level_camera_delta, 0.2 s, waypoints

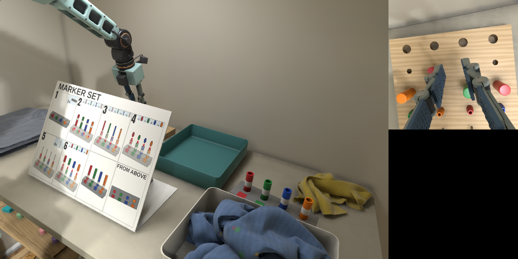R -205 372 958, 14 94 31, 91 -1 -41, 30. Base. Camera 494, 3 44 90, 100 -6 0

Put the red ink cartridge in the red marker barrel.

R465507527501497500500 B499499500
